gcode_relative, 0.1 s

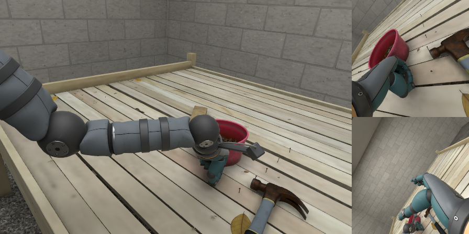R 532 -71 827, -6 98 17, 100 5 5, 96, tips 15 -12 123, 21 106 124, 4 106 125, -13 107 122, -28 104 102. L 508 394 445, 1 0 -100, -41 -91 0, 0, tips 18 -40 106, 20 -52 107, 7 -44 71, -10 -40 63, -21 -39 57. Camera 395 -113 858, 0 91 -42, 100 2 5

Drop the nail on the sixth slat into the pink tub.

T2 G91 G1 X0.0 Y-1.7 Z3.3
T2 M100 (ring) 0.0 0.1 -1.0
T2 M100 (little) 0.8 -1.2 -1.5
